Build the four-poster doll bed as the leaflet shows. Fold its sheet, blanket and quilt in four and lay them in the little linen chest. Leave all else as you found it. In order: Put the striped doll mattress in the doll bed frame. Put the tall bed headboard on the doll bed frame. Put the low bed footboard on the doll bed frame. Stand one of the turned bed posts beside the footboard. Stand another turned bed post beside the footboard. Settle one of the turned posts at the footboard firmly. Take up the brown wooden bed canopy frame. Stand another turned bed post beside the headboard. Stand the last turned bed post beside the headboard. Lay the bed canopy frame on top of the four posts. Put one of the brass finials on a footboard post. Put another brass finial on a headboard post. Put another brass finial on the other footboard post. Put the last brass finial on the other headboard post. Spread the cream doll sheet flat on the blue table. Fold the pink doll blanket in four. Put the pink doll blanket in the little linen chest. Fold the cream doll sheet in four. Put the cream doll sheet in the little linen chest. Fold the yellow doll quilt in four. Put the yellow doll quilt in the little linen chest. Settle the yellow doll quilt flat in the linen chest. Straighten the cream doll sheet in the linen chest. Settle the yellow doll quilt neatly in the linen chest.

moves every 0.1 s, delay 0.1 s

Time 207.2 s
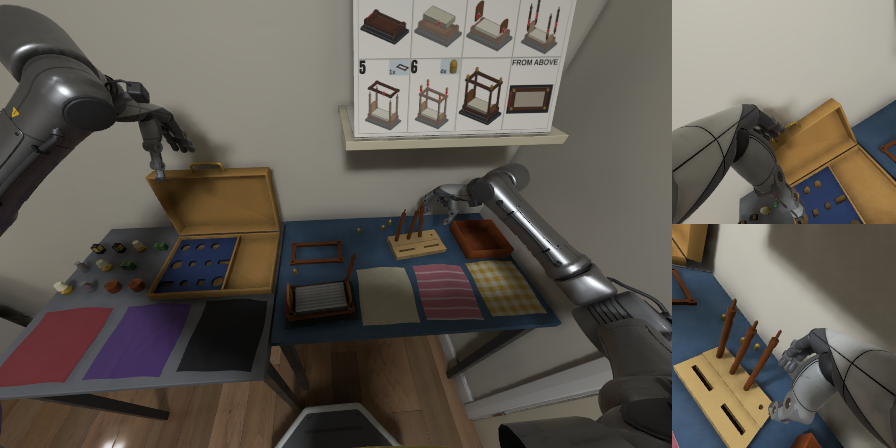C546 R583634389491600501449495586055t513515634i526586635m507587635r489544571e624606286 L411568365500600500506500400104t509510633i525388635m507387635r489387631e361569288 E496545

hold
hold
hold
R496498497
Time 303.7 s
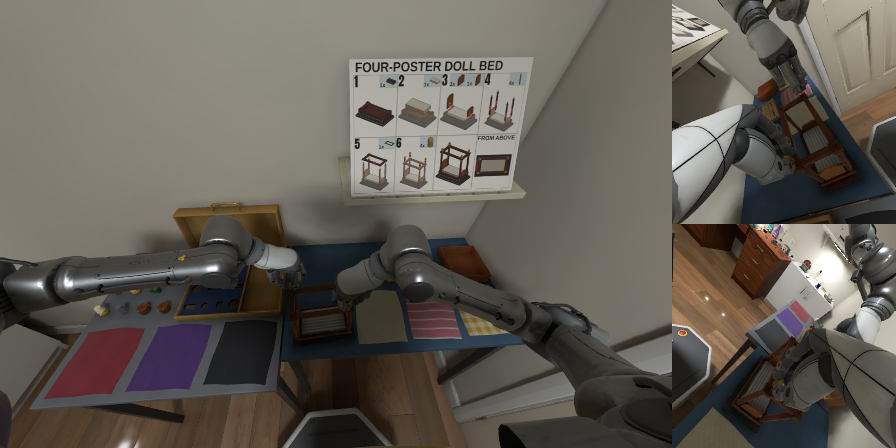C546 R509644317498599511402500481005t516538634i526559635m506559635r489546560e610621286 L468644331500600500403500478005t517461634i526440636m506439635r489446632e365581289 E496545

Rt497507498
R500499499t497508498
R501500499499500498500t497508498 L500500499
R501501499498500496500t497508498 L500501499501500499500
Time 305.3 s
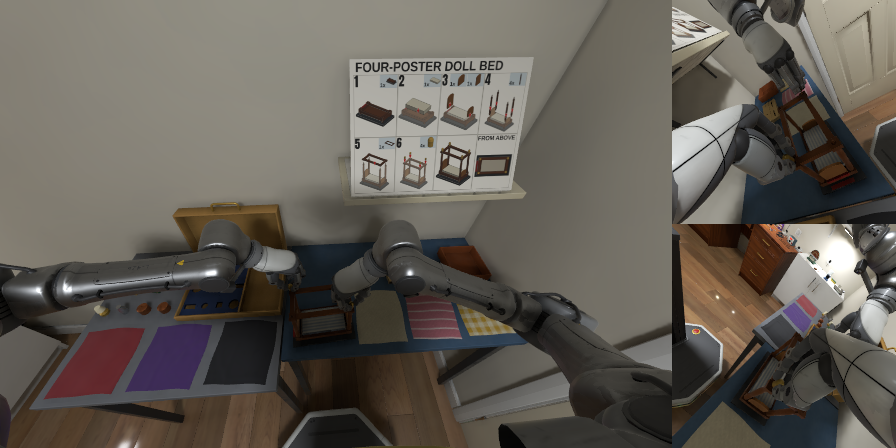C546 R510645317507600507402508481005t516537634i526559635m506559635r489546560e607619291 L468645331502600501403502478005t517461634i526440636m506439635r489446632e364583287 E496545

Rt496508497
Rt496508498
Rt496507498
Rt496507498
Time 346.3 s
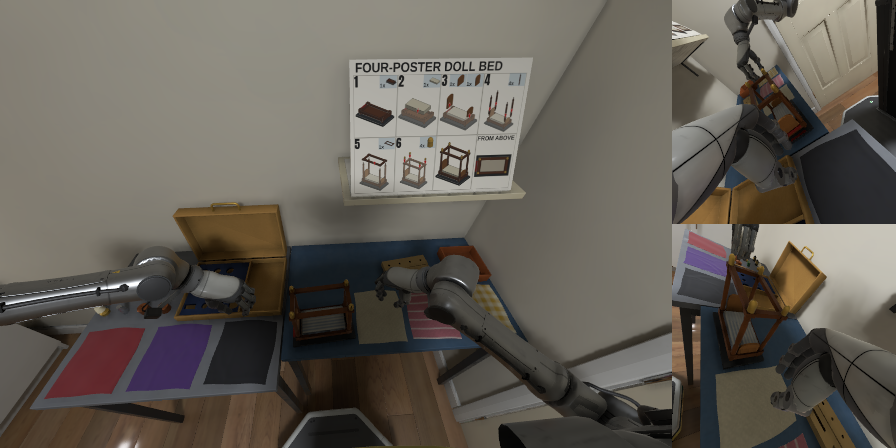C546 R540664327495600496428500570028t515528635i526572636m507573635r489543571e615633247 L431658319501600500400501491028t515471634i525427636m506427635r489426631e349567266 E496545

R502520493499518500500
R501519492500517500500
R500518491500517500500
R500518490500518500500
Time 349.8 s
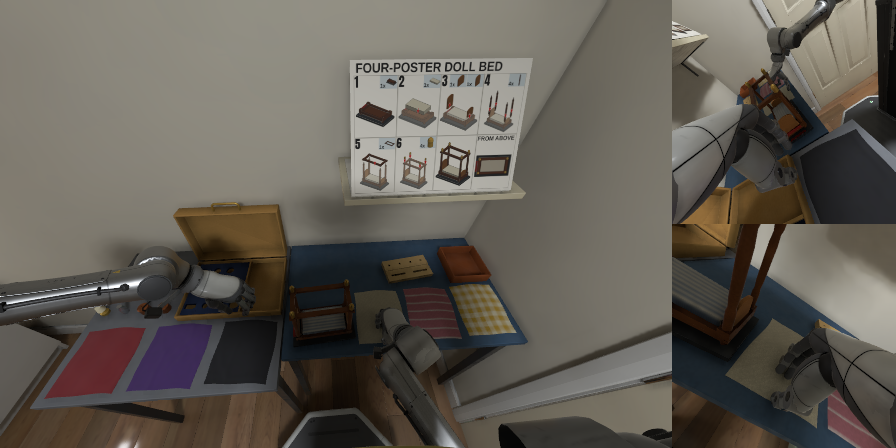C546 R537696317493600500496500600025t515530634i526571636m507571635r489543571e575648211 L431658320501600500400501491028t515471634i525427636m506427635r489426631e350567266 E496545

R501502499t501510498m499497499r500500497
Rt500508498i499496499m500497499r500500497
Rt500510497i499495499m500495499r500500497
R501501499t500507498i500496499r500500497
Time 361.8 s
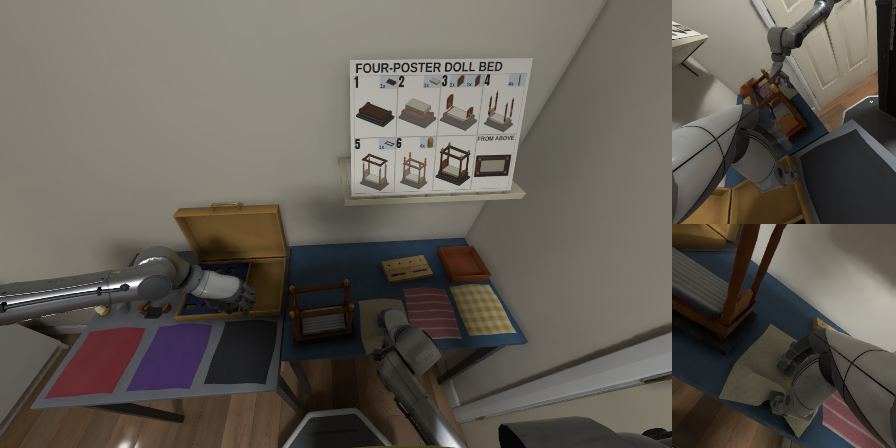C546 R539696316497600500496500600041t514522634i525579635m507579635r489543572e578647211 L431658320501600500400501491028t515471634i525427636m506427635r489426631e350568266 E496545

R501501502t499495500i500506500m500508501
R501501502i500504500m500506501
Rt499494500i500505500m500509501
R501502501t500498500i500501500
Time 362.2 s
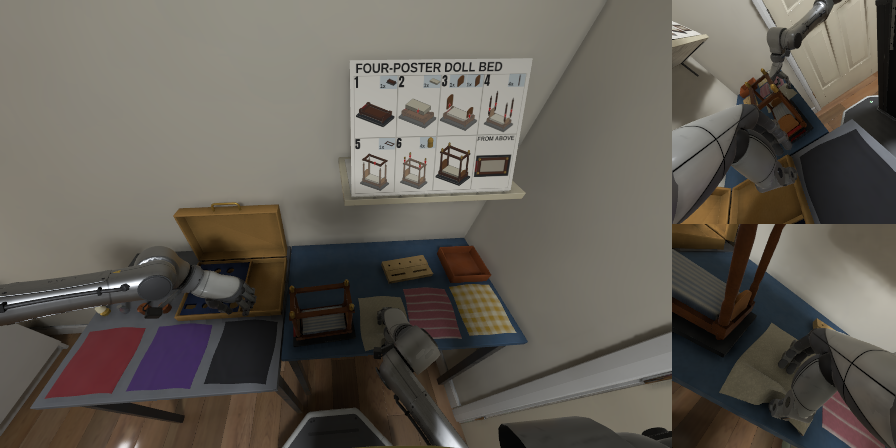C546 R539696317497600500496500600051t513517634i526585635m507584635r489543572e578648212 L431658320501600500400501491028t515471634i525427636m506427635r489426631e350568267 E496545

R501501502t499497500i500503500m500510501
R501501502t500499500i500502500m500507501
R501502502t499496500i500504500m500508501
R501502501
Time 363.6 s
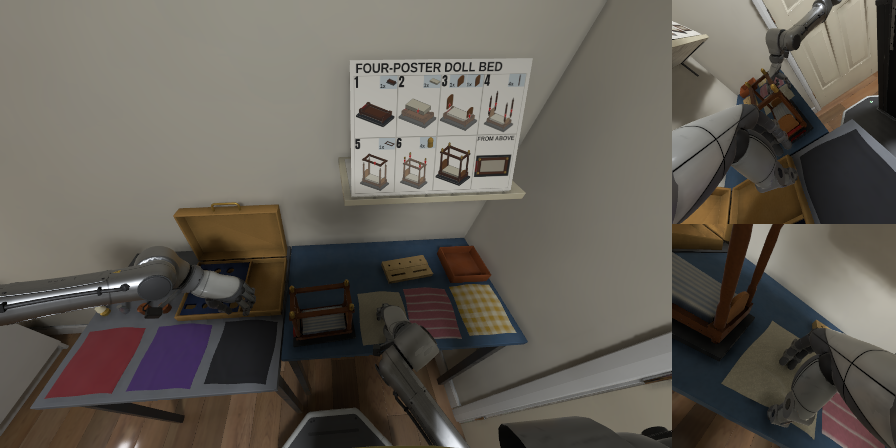C546 R539696319497600501496499600065t512511634i526590635m507593635r489543572e578648214 L431658320501600500400501491034t514477636i524420637m506433632r488430630e350568267 E496545

Rm500499501 Lt496529497i495473497m500514456r501522451
Rm500498500 Lm501503475r501507460
Lt499508498i496495498m501500489r501499479
Lm500500495
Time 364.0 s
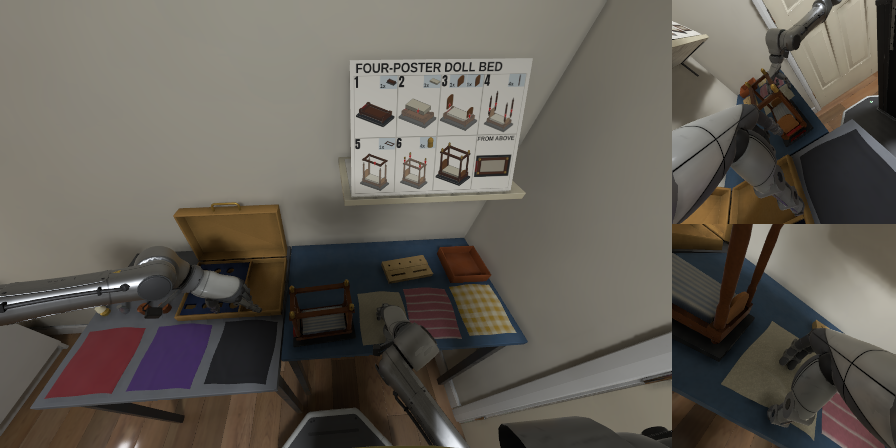C546 R539696319497600501496499600064t512511634i526590635m507592635r489543572e578648214 L431658320501600500400501491072t509509633i519389635m506453584r489457576e350568266 E496545

Rm500498501
R501498498i500499500m500499500
R501491498t500505500i500497500m500498500r500500499
R501484500499499500500t500501500i500499500r500501500
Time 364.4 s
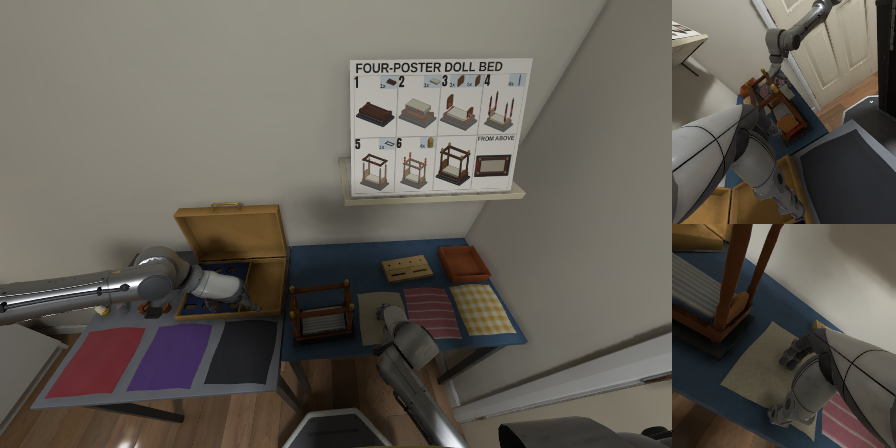C546 R539695319497600500496500600063t512511634i526590635m507591635r489543571e578648214 L431658320501600500400501491072t509510633i517391635m506453580r490457572e350567266 E496545

R502482502500495500500t500501500i500499500r500501500
R502485505500491500500t500509499i500495500m500495499r500500499
R502490507500487500500t500501500i500499500m500499500r500499500
R502494509500484500500t500502500i500498500m500497500
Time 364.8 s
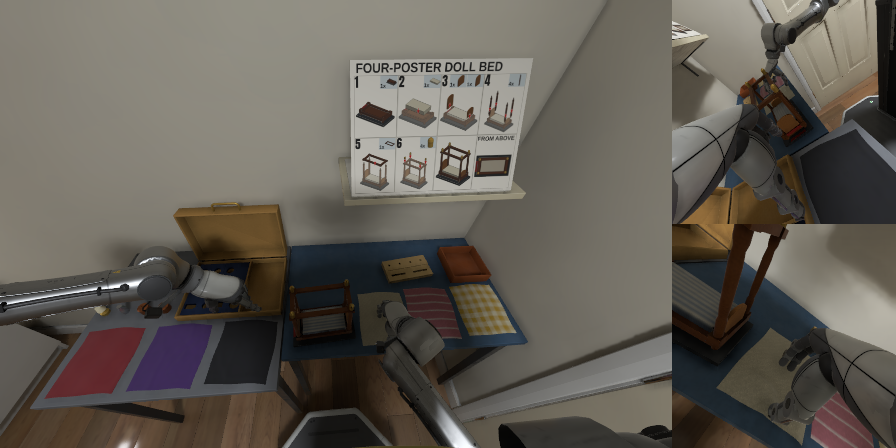C546 R539689320497600500488500599053t513517634i526586635m507587635r489544571e584647218 L431658320501600500400501491072t509510633i517391635m506453580r490457572e350567266 E496545

R503496509500483500500t500504500i500497500m500498500
R503497509500483500500t501512499i500494500m500494499r500501497
R502497510500483500500t500501500i500499500m500498500r500501500
R502496510500483501500t500499500i500499500r500500501
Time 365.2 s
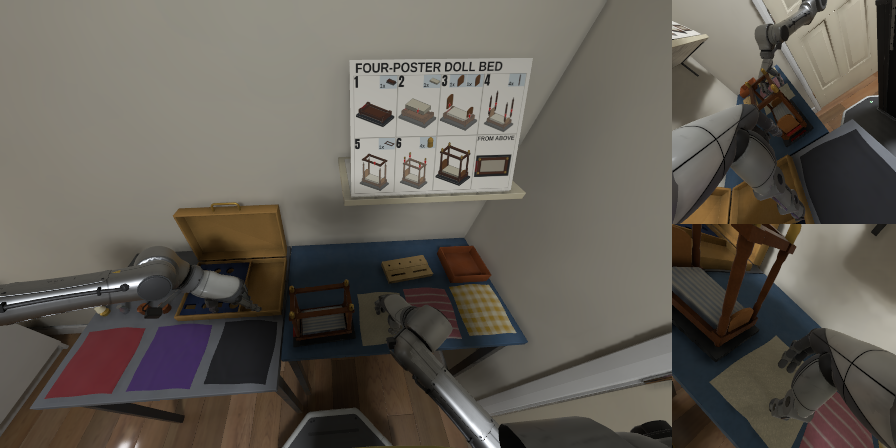C546 R540688324498600499465500594043t514524633i526582635m507584634r489544570e597644228 L431658320501600500400501491072t509510633i517391635m506453580r490457572e349567266 E496545

R502496510500483501500t499496501m500499501
R502497509500483500500t500500501i500498500m500498500 L502501496t500498501i499498500
R502497510501482500500t500502500m500499500 L505504489501500500500
R502497510500483500500t501510498i500495499m500496499r500500498 L507508482501501500500t501496501i500501500
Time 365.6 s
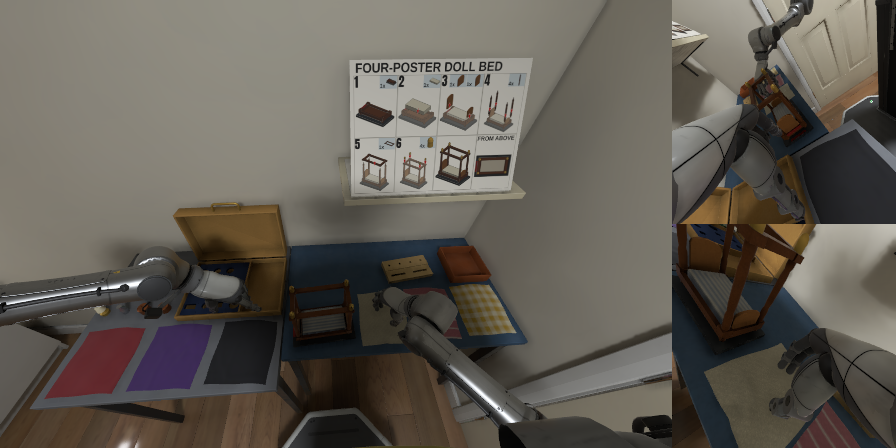C546 R540686328499600499443500582045t514520634i526581635m507582635r489543571e609638239 L431658319500600500400500491072t509510633i516390635m506453580r490457572e349568265 E496545

R502497509500483500500t500501499i500498500m500498500r500500501 L510512475502501500500t500493502i500505502m500500499r500500499
R501497509500483500500t500501500m500499500r500500501 L512515471502501501500t500501500i500503501m501500500
R501497510500483501500t500506500i500498500m500497500r500500499 L514518465503501501500t500500499i500504500
R501498510500483501500t500500501i500499501m500498501r500500499 L516519463503502500500t500498499i500503499m500500501
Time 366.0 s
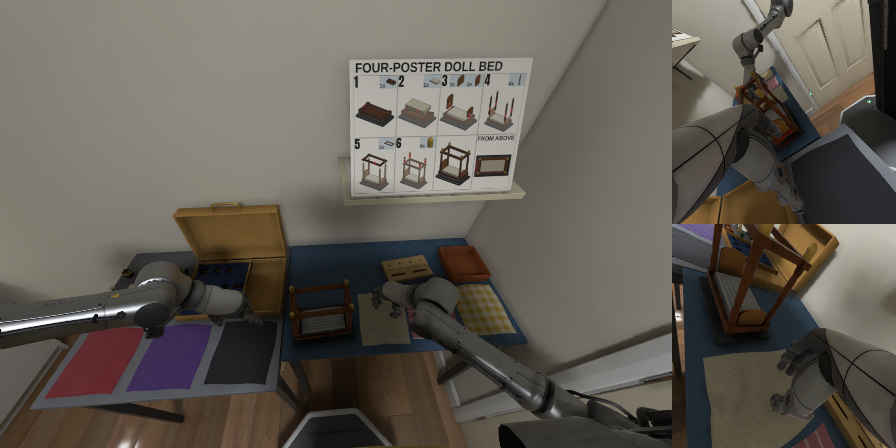C546 R541686332500600499424500566039t514524634i526579635m507580635r489543572e617631252 L435664309500600502400500493066t509506634i516394636m507453580r490457571e348574260 E496545

R501500510500483500500t500501500i500499500m500499500 L519520462503502500500t501493500i500503500r500500501
R500500510500483500500t500507498i500495499m500496499r500500499 L525518466504502500500t501491500i500505500
R500501510500483500500t500499500i500498500m500497500r500500501 L533515472506501500500t501496500i500505500
R500501510500483501500t500503500i500498500m500498500 L540510481507501500500t501496500i500507500
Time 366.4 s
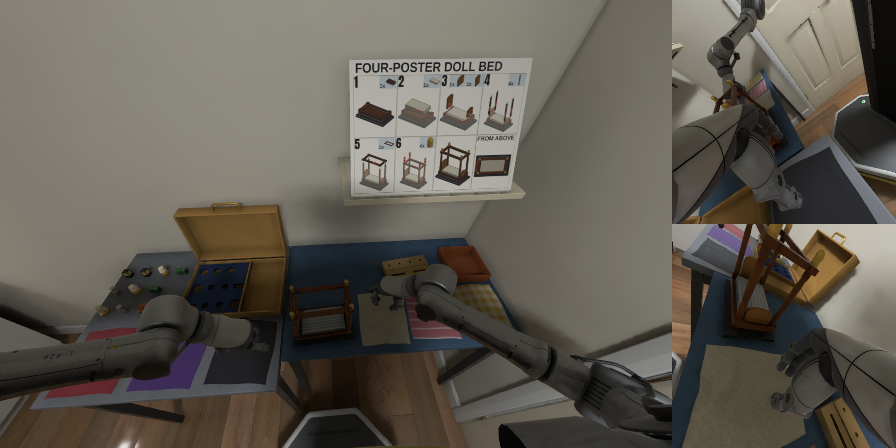C546 R541686337500600499411500546029t515530633i526575635m507576635r489543570e622623264 L443672295500600507400500495055t511498634i516400636m507453580r490457572e350588251 E496545

R499503510500483501500t499496501i500501500m500501500 L545507489508501501500t501496500
R499503510500483501500t500499500m501500500 L546504495508501501500t501493500i500505500
R498503510500483500500t500504500i500497500m500497500r500500499 L546504496508501500500t501496500i500504500
R499503509500483500500t500500501i500500501m500500501r500500501 L546503496508501500500t501495500i500504500
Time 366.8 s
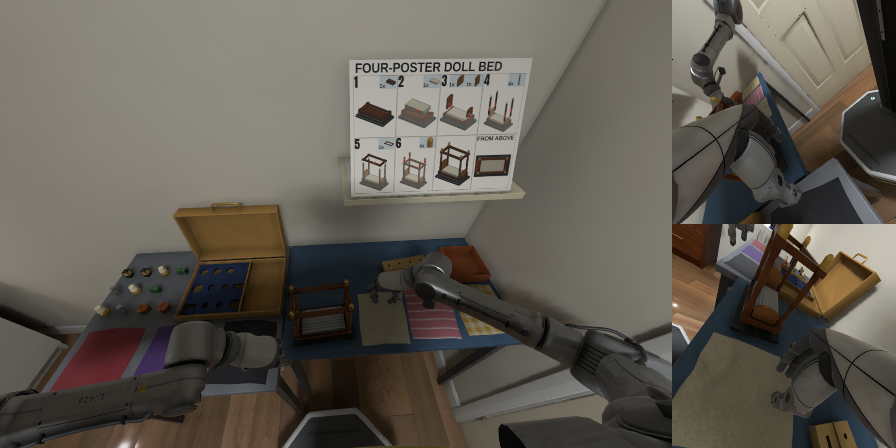C546 R540687341499600500403500523031t515528634i526575635m507576635r489543571e622617276 L461674291499598517400500496046t512492634i516407636m507453580r490457572e360610248 E496545

R498503507500485500500i500498500m500498500r500500501 L546504495508501500500i500505500
R499503505500488500500t500498500i500499500 L546503497509501500500t501494500i500505500
R499505502500491500500m500498500 L546503498509501500500t501492500i500505500
R500505500500494500500r500500499 L546503501508501500500t502491500i500505500
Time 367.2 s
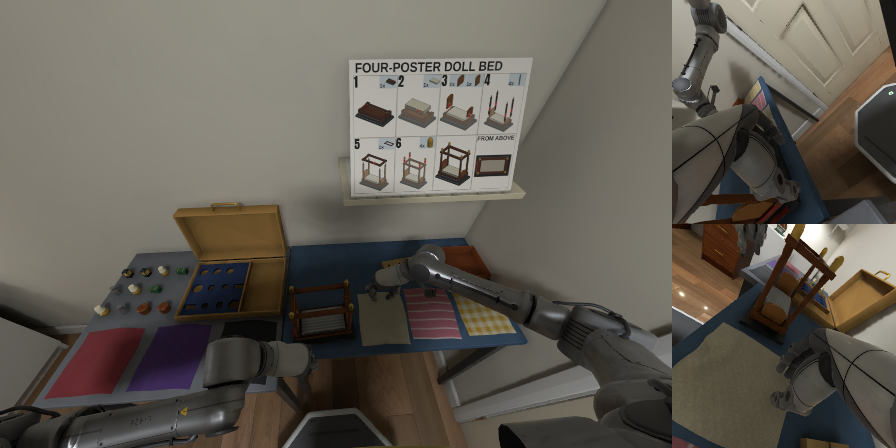C546 R540689344500600500400500503028t515528634i526573635m507573635r489543572e620614283 L479676290499596529400500497037t512487634i516413636m507453580r490457572e376628246 E496545

R500503499 L546503503508501500500i500505500
R500500500500499500500 L546503506508501500500t500499500i500505500
L545503507508500500500t500499500i500505500
R499499499 L545503508509500500500t500498500i500505500
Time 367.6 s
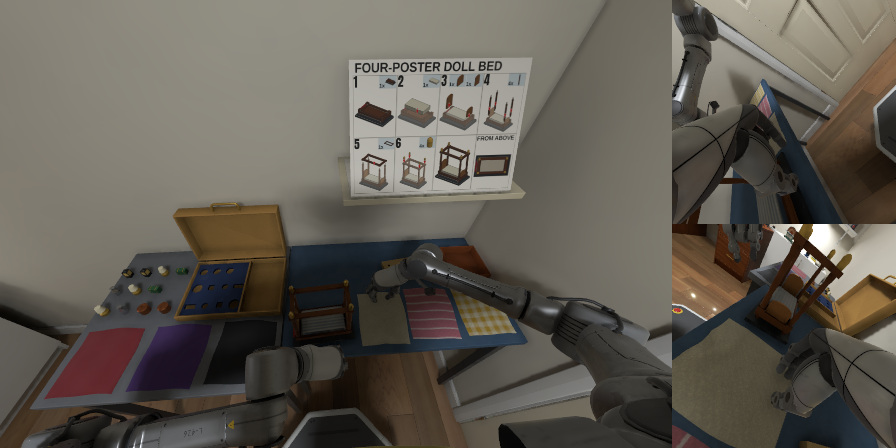C546 R540690344500600500400500499028t515528634i526573635m507573635r489543571e619614284 L498678293499592539400500499028t514480634i516419636m507453580r490457572e395640248 E496545

L544503507509500500500t501497500i500504500
L544503508508500500500t501496500i500504500
L543505511508500500500t501496500
L541507515507500500500t501496500i500503500
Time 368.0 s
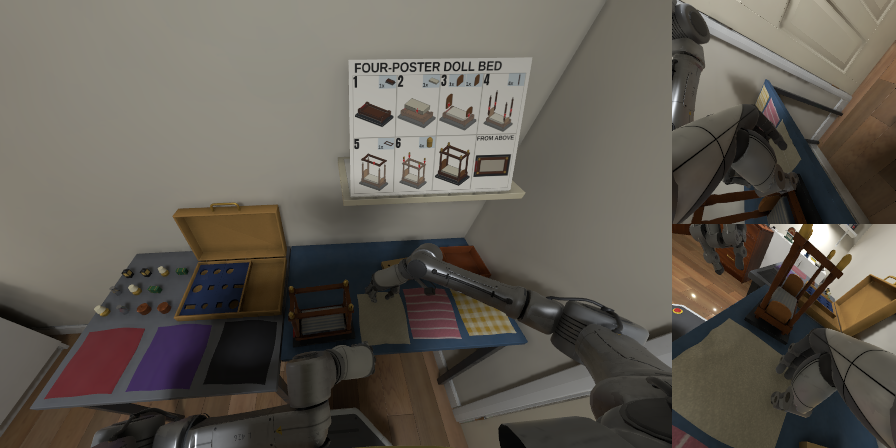C546 R539690344500600500400500499028t515528634i526573635m507573635r489543571e618614284 L516679297498587549400499498021t514476634i517424636m507453580r490457572e413648249 E496545

L538510519505500499500t500499500
L535511522503501499500t500495499i500507498m500500498r500500498
L531512523502501499500t500499500i499501500m500499500r500500499
L526512522i500501500
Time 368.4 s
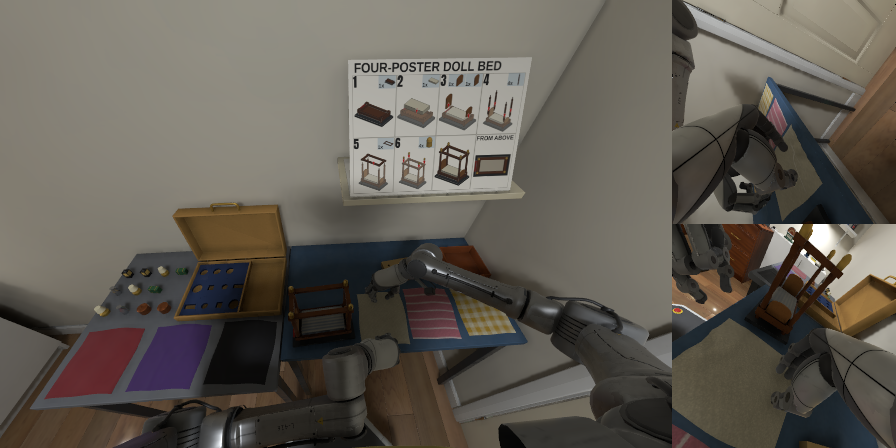C546 R539690344500600500400500499028t515528634i526573635m507573635r489543571e618614284 L532683305499584554400499498015t515472634i517429635m507453579r490457571e428649254 E496545

L519512519501500499500t500496499i501504499m500500499r500500499
L512512515t500499500i499500500m500500501r500500501
L504512510501500500500t500498500i500502500m500501500
L500509506t500495499i500505499m500500497r500499498
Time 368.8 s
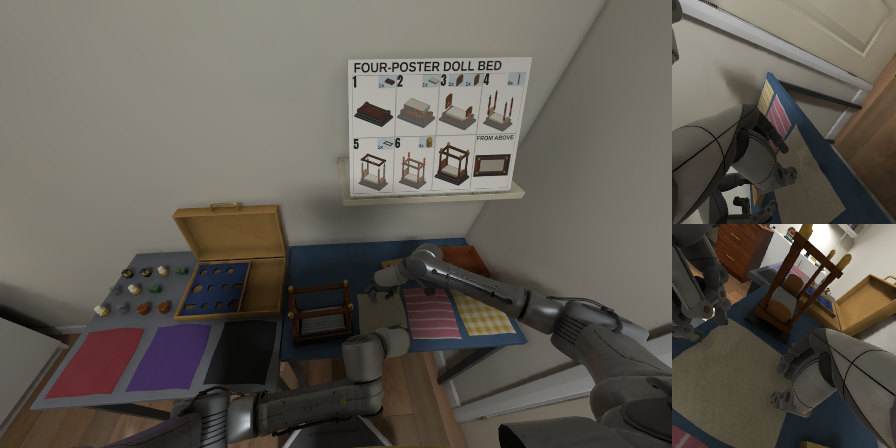C546 R539690344500600500400500499028t515528634i526573635m507573635r489543571e618614284 L540688312499583555400500498013t515471633i516429635m507453580r490457571e434649258 E496545

Lt500501500i500499500m500500501r499500500
L498501500m500500502r500500501
Lt499503501m500500502
hold
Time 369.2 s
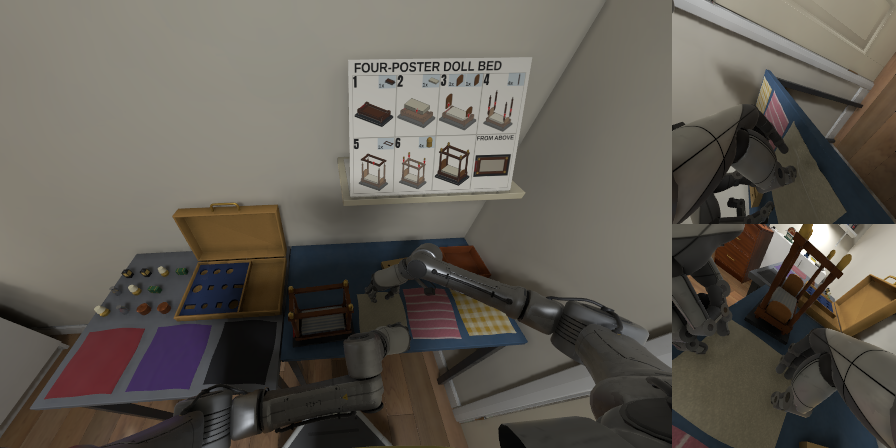C546 R539690344500600500400500499028t515528634i526573635m507573635r489543571e618614284 L540690313499583556400499498013t515471633i517429635m507453580r489457571e434649258 E496545

Li500499500
hold
R498499499
hold
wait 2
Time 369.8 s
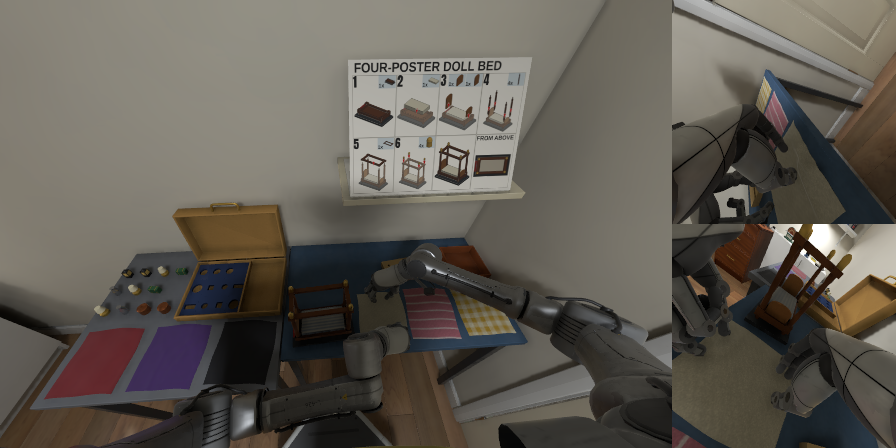C546 R539690344500600500400500499028t515528634i526573635m507573635r489543571e618615284 L540690313499583556400499498015t515471634i517428635m507453580r490456571e434649258 E496545

R500501499 L498502500500500499500
R500503499500500501500 L497504501500501498500
R500505499500501502500 L497506501501501497500
R500505499 L497505501501501497500
R500505499 L498505500500501497500
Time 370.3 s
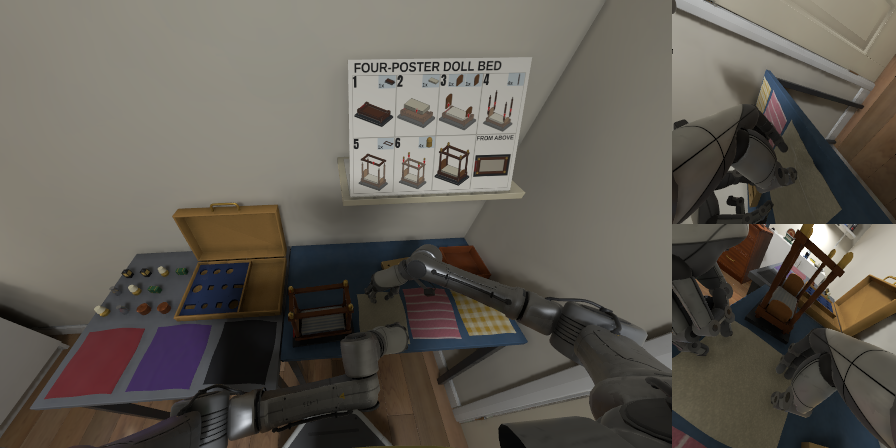C546 R539692344498600499400498500028t515528634i526573635m507573635r489543571e618615283 L539693314501583556400502499015t515471634i517428635m507453580r490456571e432649257 E496545

R500505499 L498505500500501498500
R500505499 L499506499
R499505499 L499506499
R499505499 L499505499
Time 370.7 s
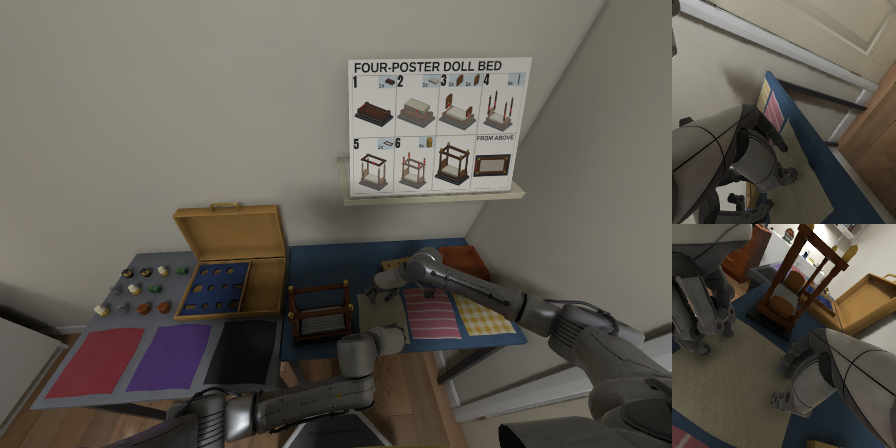C546 R540695344498600499400498500028t515528634i526573635m507573635r489543571e617616283 L539695314504583556400504500015t515471634i517428635m507453580r490456571e432649256 E496545

R499504499 L499505499
R499502498
hold
R500502499500500501500
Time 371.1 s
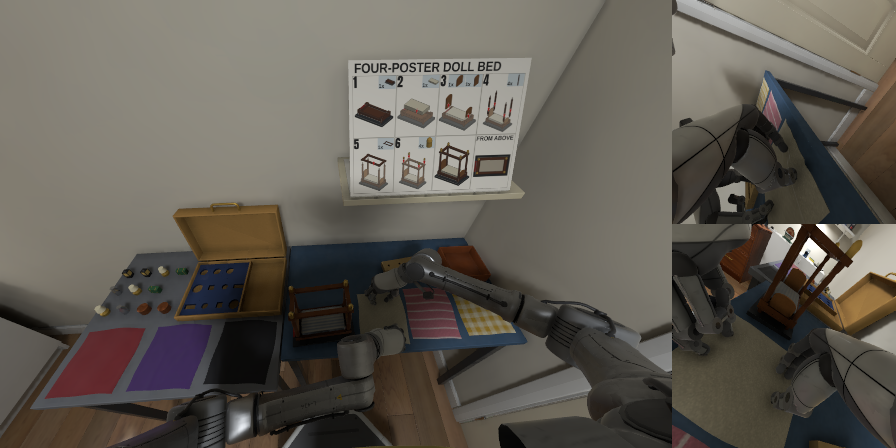C546 R539696345498600500400498500028t515528634i526573635m507573635r489543571e617617284 L539696315504582557400504500015t515472634i517428635m507453580r490456571e432649257 E496545

hold
hold
Ri500499500m500498500 Lt500498500
Rm500499500 Lt500497500i500502500
Rt500507499i500497499m500496499r500500499 Lt501489498i501509498m500500497r500500498
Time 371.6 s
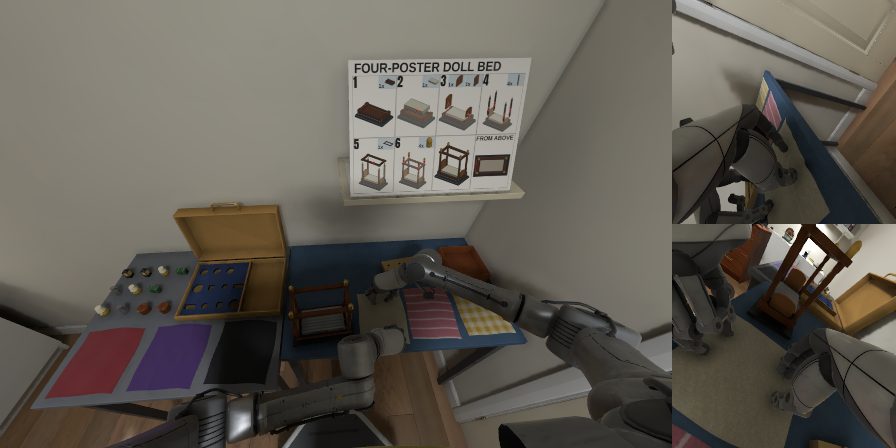C546 R540696345497600500400497500027t515529634i526572635m507572635r489543571e617617284 L539696315503582557400504500015t515472634i517428635m507453580r490456571e432649257 E496545

Rt501514497i499493499m500494498r500500497 Lt502481495i502516495r500500497
Rt502519495i499491498m499491497r500500497 Lt502479494i502516495m500500496r500500497
Rt501513497r500500497 Lt501487496i501508498m500500497r500500497
Rt498489503i501506501m500506502r500500503 Lt499498500i499499501m500500497r500500497
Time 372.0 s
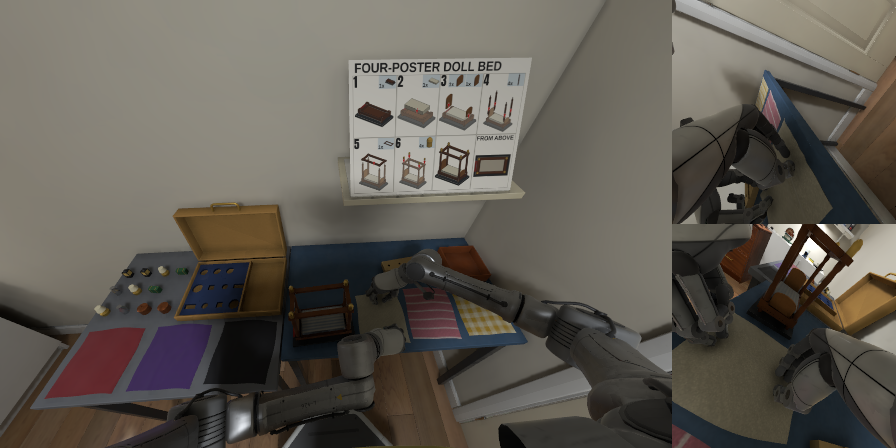C546 R540696344497600500400497500004t518544630i525564634m506564633r489543568e617617283 L539696315503583556400504500000t518457631i519443631m507453576r490456568e432649256 E496545

Ri501510503 Lt499502501i499496502m500500497r500500497
Rt498489503m501505502 Lt498503502i499496502
Rt499492502 Lt498504502i499495502m499500500r499500500
Rt499496502i501501501 Lt498510503i499492503m499500507r500500506
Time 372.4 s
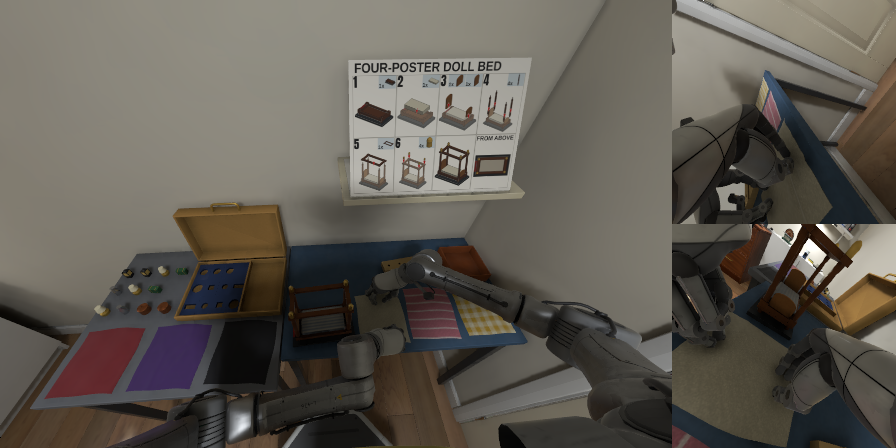C546 R540696345497600500400497500018t516536633i525570635m507570635r489543571e617617284 L539696315504582556400504500000t517457631i518440633m507453573r490456565e432649256 E496545

Rt500500501i500499500m500499500 Lt499505502i500498501m500500506
Rt500508498i499495498m499495498r500500498 Lt499500501i500505499m500500501r500499501
R499502499t501515495i499491497m499492497r500500497 Lt499501501i500505499m500500497r500500497
Rt501515495i499492497m500493497r500500497 L498503500t499500500i500503499m500500497r500500497
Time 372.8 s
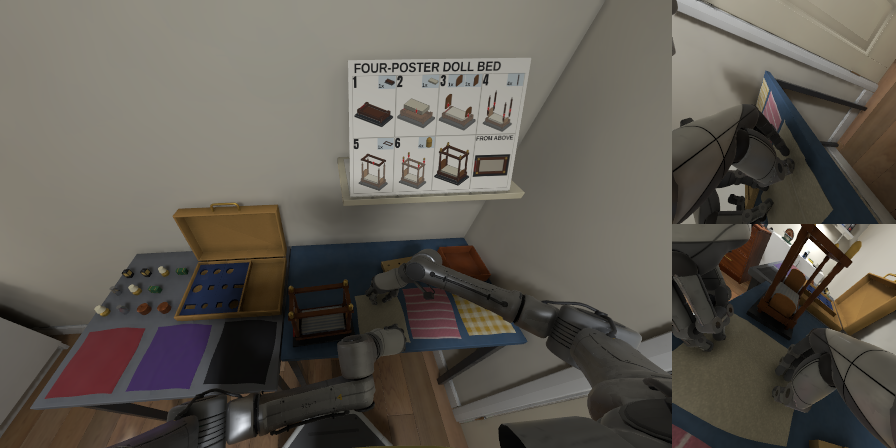C546 R540696345497600500400497500010t517540633i525566634m506566634r489543570e617617284 L539696315504583556400504500000t517458632i517439634m507453577r489456569e432649256 E496545

Rt500510497i499495499m500495499r500500497 Lt499501501m500500497r500500497
Rt499505498i500497499r500500497 Lt499500501i500501500
Rt499505498i500496499m500497499r500500497 Lt500496499i501505499m500500497r500499498
Rt499506498i500495499m500497499r500501497 Lt500490496i502511496m500500497r500499498
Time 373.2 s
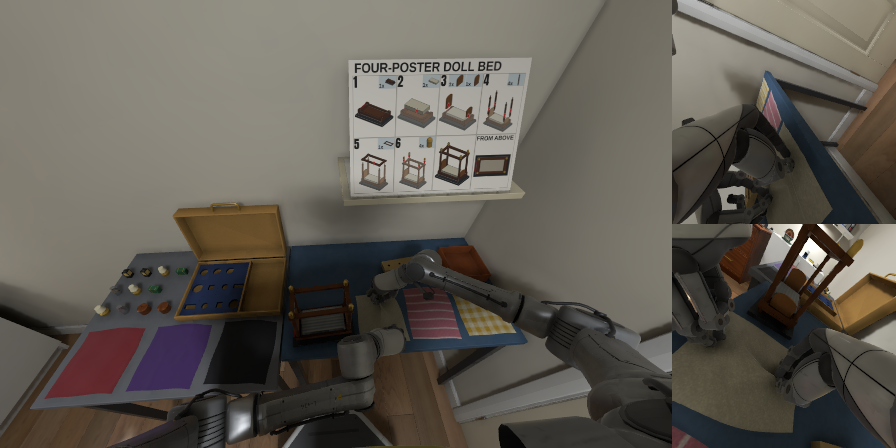C546 R540696344497600500400497500000t519550629i525561633m506560632r489543566e617617284 L539696315504583556400504500000t517457633i518441634m507453574r489456565e432649256 E496545

Rt499505498r500501497 Lt501487495i502512495m500500497r500499497
Rt499506498i499495499r500501497 Lt501487495i502511495m500500497
Rt499506498i499495499m500497499r500501497 Lt501487495m500499497r500499497
Rt499507498 Lt501487495
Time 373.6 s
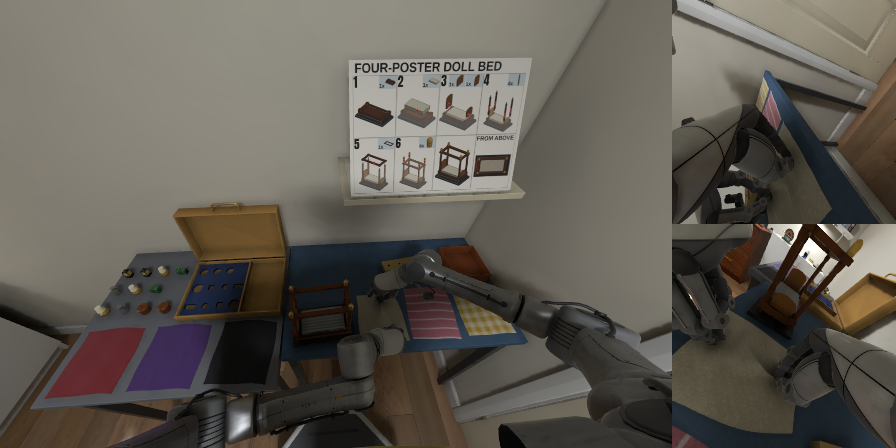C546 R540696344497600500400497500000t519550630i525560634m506559632r489545562e617617283 L539696315504583556400504500000t518456632i519445633m507453570r489455562e432649256 E496545

Rt500507497i499494498r500501499 Lt501487495m500499498
Rt500508497m500497499r500502499 Lt501487495
Rt500508497 Lt501487495
Rt500508497 Lt501487495
Rt500508497m499496499 Lt501487495
Rt500508497i499493498 Lt501487495
Rt500508497 Lt501487495
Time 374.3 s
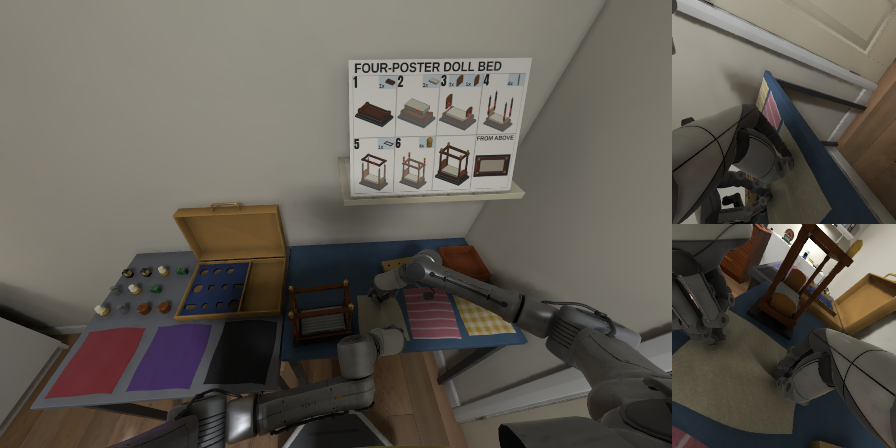C546 R540696345497600500400497500000t519551631i525560634m506557632r489547560e617617283 L539696315504583556400504500000t518456632i519445633m507452568r489454561e432649256 E496545

Rt500508497 Lt501487495
Rt500509497i498493498m500498499 Lt501487495
Rt500509496m500498499 Lt501487495
Rt500509496i498492497 Lt501487495
R499499499t500509496m500498499 L499499499500500500500t501487495
Rt500509496 Lt501487495
Rt500509496 L500500500t501487495
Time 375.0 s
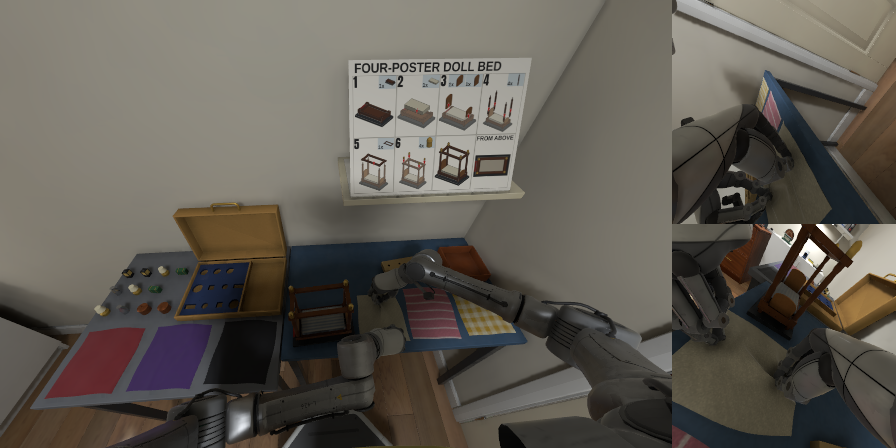C546 R539696344497600500400497500000t519551631i525560635m506555632r489547560e617617283 L539696314503583556400504500000t518455632i519444633m507452568r489454561e432649256 E496545

Rt500509496 Lt501487495
Rt500509496 Lt501487495
Rt500509496 Lt501487495i502511495
Rt500508497i499493498m500499500r500499501 Lt500489496i501510496m500500501
Rt498498500i500499499m501505502r500498504 Lt499498499i500501499m500500502r500501503
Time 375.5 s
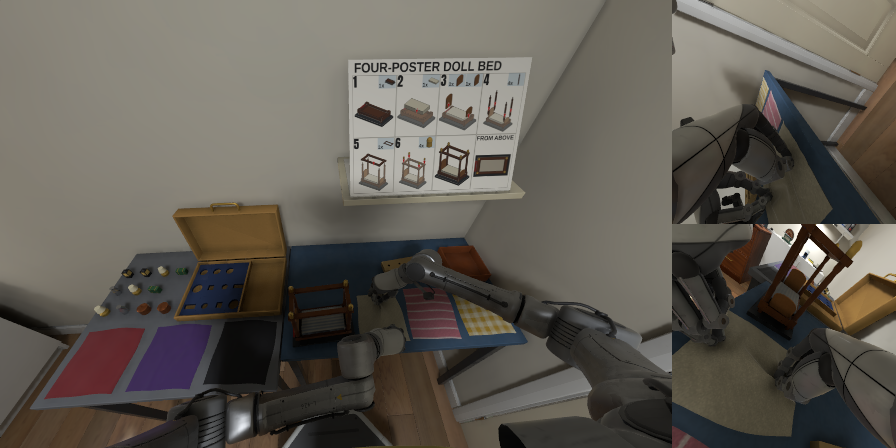C546 R539696344497600500400497500000t519551631i525560635m506555632r489547560e617617283 L539696315503583556400504500000t518455632i519444633m507452568r489454561e432649256 E496545

Rt497484502i500508500m501514503r500497508 Lt498510502i498489502m500501507r500502508
Rt496478503i501512501m501517503r500500507 Lt497516502i498484502m500501510r500502509
Ri500511501r500499506 Lt497517502m500501508r500501507
Rt498489501r500499504 Lt498514501i499493501m500500505
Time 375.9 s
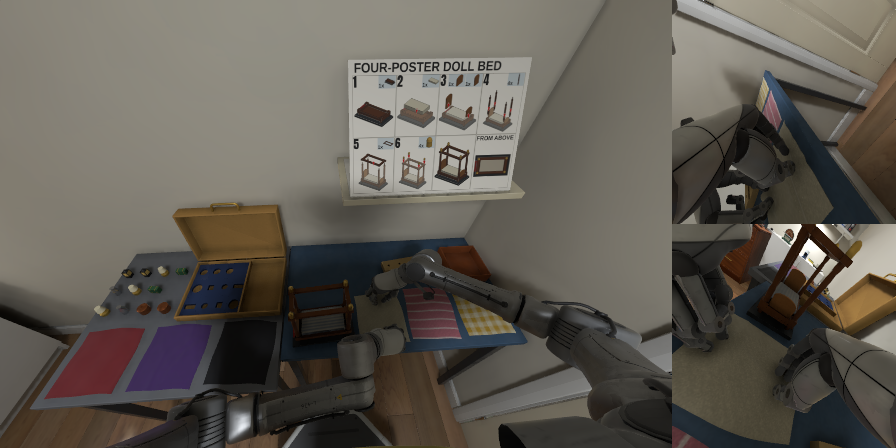C546 R539696344497600500400497500022t516533634i526571635m507572635r489545569e617617283 L539696314504583556400504500010t516468634i517430635m507453578r489456570e432649256 E496545

R500500500t499493501 Lt499510501
hold
R500498499t499495501 L500498499
R500492498 L502493498
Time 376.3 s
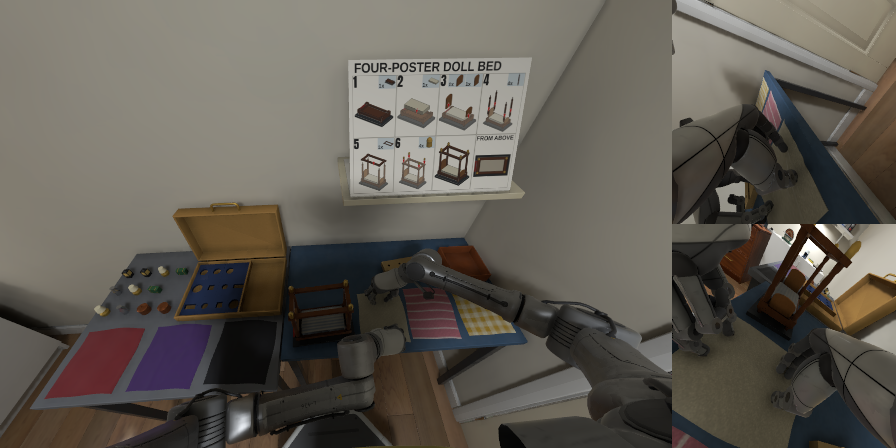C546 R539695344497600500400497500029t515528634i525573635m507573635r489544571e617617283 L539696314503583556400504500019t514476634i516427635m507453580r489456571e432649256 E496545

R499486499t500498500 L505487496500500499500i500501500
R499482499t500502500 L506482495t501493499i501505499r500500499
R499481499 L506480495t501487498i501510498m500500497r500500497
R499481499t500503500 L505480496t501497500i500499500m500500501r500500501
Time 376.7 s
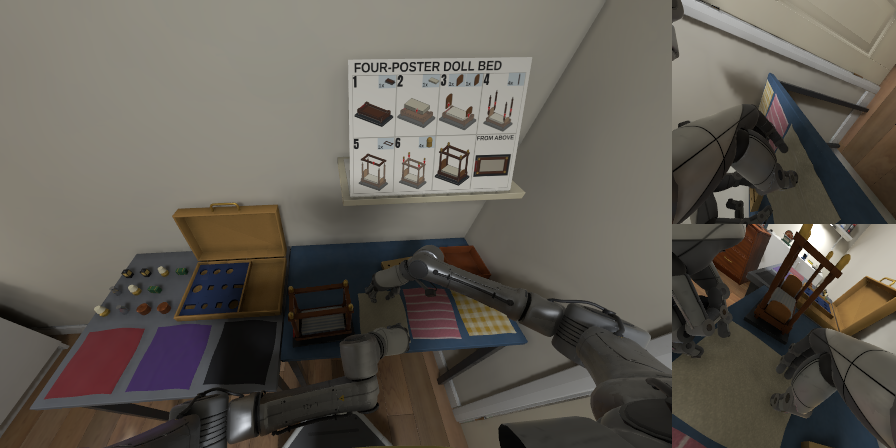C546 R539689344497600500400497500029t515527634i525573635m507573635r489544571e619614283 L541690313504583556400505500012t515471634i517432635m507453579r489456570e433649257 E496545

R499483499 L505483496t500501501i499495501r500500501
R499490499
Lt500501500
hold
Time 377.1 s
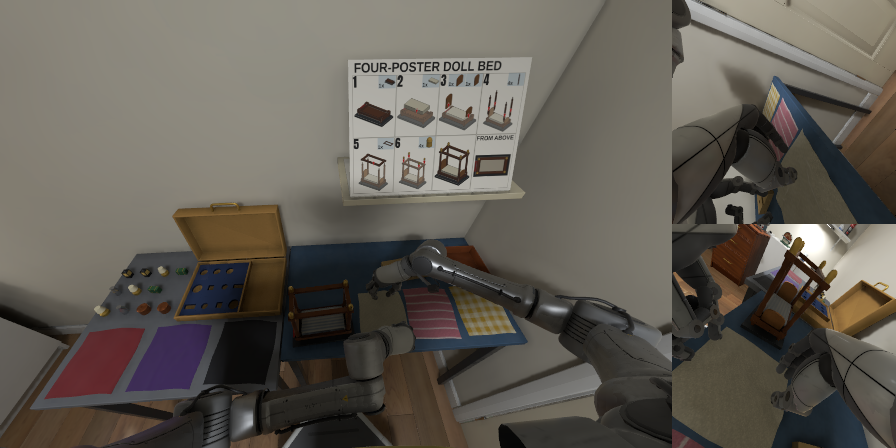C546 R539685344497600500400497500028t515529634i525573635m507573635r489544571e620612284 L543686312504583556400505500015t515471634i516428635m507453581r489456571e434649258 E496545

hold
L499499499i500498500
Lt499507501i500491501m499499505
Lt497518502i502481502m498491530
Lt495531500i505472501m498464549
Lt496526499i506474499m498443543
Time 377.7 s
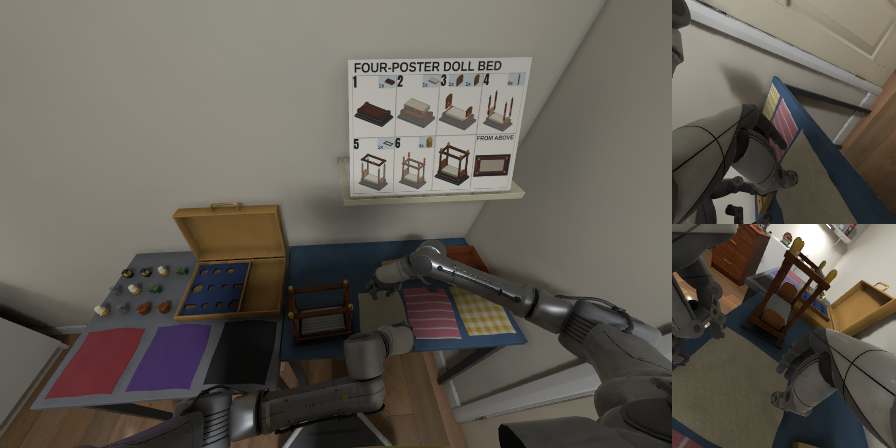C546 R539685344497600500400497500028t515529634i525573635m507573635r489544571e620612284 L543686312504583556400505500037t513484636i518412637m506449603r489456571e434649258 E496545

Lt497517498i506484499m502453521
Lt499510498i505490498m502475503
Lm502487500
Li501497499
